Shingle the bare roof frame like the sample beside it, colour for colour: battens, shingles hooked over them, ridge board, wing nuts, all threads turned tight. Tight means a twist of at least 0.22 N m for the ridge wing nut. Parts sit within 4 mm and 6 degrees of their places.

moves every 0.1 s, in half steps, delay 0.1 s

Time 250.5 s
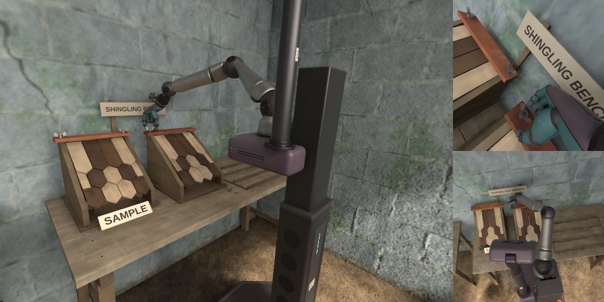C514 R398548547499600500407499536034t515513624i515579626m506544574r490540566l479539559e508470521

R508494503500474500500t500501500i500501500m500500501
R509496504500474500500
R508496503500472500500
R506494505500472500500r501500500
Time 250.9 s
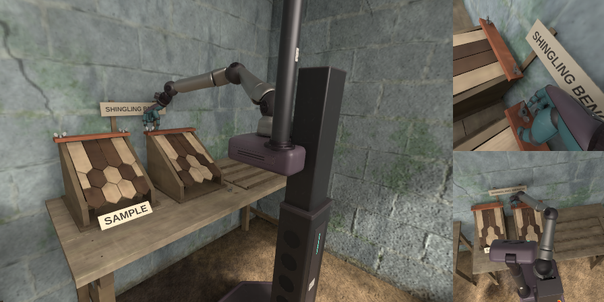C514 R399547548499600500402499520029t515516624i515577625m506544574r490540566l478539559e511477526

R508494503500474500500
R508494503500476500500
R508496503500480500500
R506498505500486500500
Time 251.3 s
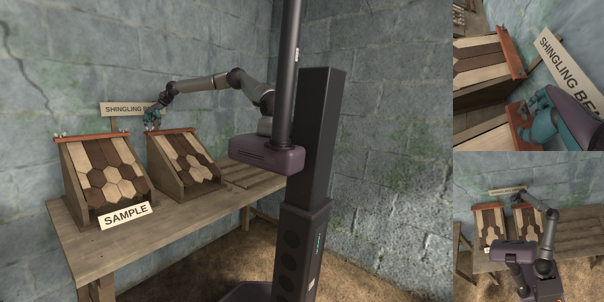C514 R399546549500600500400500504029t515516624i515577625m506544575r490540566l478539559e512482528

R508498509500492500500
R515498514
R528498516
R540498513
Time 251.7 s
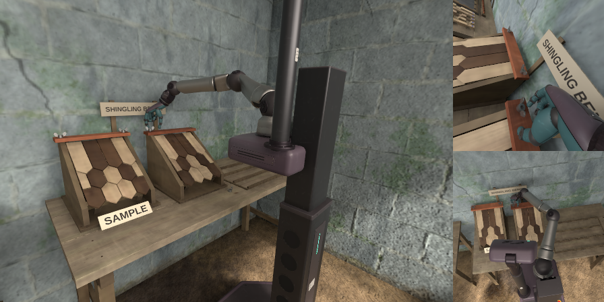C514 R401546550500600500400500497029t515516624i515577625m506544575r491540566l479539559e513484530

R547498497
R544498478
R530498460
R514500451e514484498
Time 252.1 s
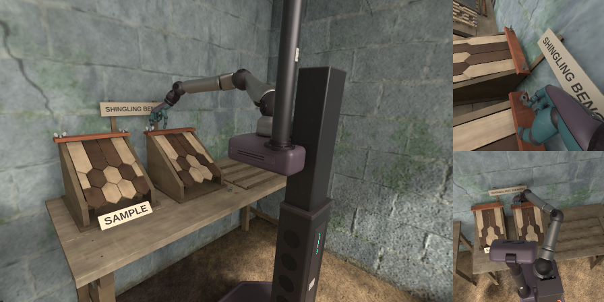C514 R408546550499600500400499497029t515516624i515578625m506544575r491540566l479539559e520481531

R491500451i500498500
R474500458
R458500473i501499500
R450500493
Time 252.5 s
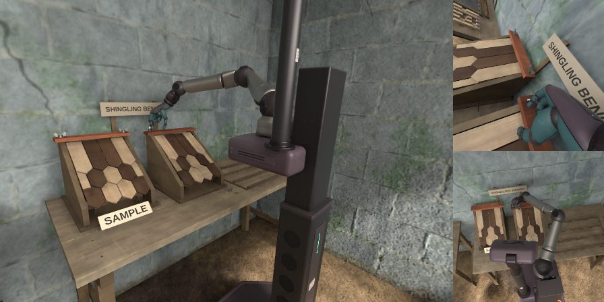C514 R407546542500600500400500497028t515516624i515576625m506544575r491540566l479539559e519479530

R454500515
R466500532i500503500
R487500545i500504500
R509500549i499505500
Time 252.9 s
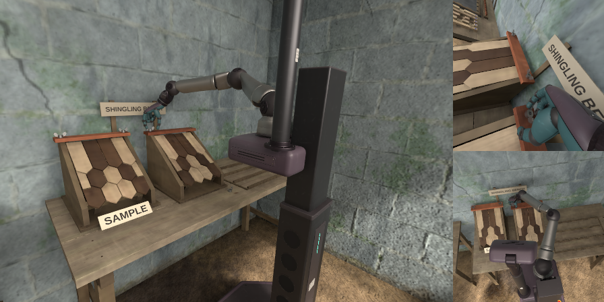C514 R399547545500600500400500497028t515516624i516574625m506544575r491540566l479539559e512483529

R529498544
R545498531
R551498508i499500500
R551498485i499498500e548484513
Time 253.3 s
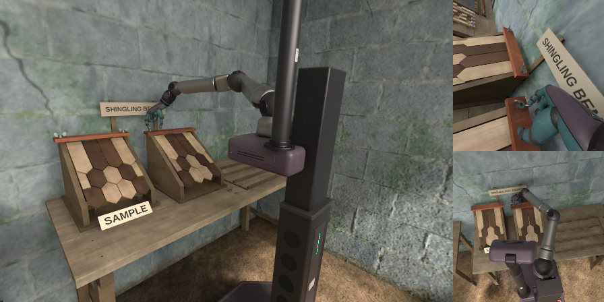C514 R404547552500600500400500497031t515516624i515581625m506544575r491540566l479539559e517483531

R539498467i499496500
R522500454i500494500
R501500448i501493500
R481500451i502493500
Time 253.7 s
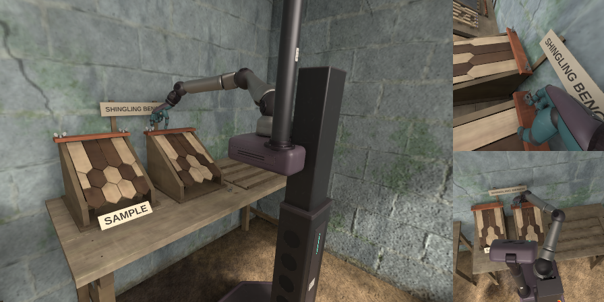C514 R409547547499600500400499497031t515516624i513580625m506544575r491540566l479539559e522479531

R463500463
R454500481
R452500504i501501501
R458500523
